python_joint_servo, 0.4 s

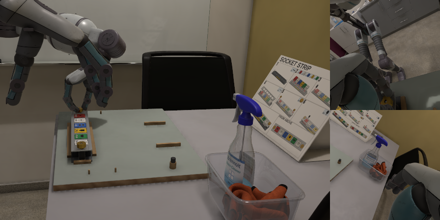R joints 109 71 -40 129 -104 98 -130, 613 -323 312, 0 0 -100, 100 0 0, 119, tips 21 -14 152, 30 130 154, 6 130 155. L joints 132 56 -101 91 124 -105 -124, 659 344 81, -1 -1 -100, 94 33 -1, 14, tips 22 -41 152, 34 -75 154, 9 -75 154. Torso joints 276. Base. Camera 638 -946 487, 24 92 -31, 97 -24 5
right.servo_j([1.911, 1.234, -0.701, 2.243, -1.809, 1.706, -2.276])
right.gripper.move(0.119)
right.move_thumb(0.021, -0.014, 0.152)
right.move_index(0.030, 0.130, 0.154)
right.move_middle(0.006, 0.130, 0.155)
left.servo_j([2.300, 0.974, -1.771, 1.591, 2.169, -1.824, -2.156])
left.gripper.move(0.014)
left.move_thumb(0.022, -0.041, 0.152)
left.move_index(0.034, -0.075, 0.154)
left.move_middle(0.009, -0.075, 0.154)
torso.move(0.276)
base.move(0.000, 0.000, 0.000)

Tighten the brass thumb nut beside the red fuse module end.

right.servo_j([1.910, 1.235, -0.700, 2.243, -1.809, 1.705, -2.276])
left.servo_j([2.302, 0.971, -1.770, 1.589, 2.170, -1.832, -2.151])
left.gripper.move(0.013)
left.move_thumb(0.022, -0.040, 0.152)
left.move_index(0.034, -0.076, 0.154)
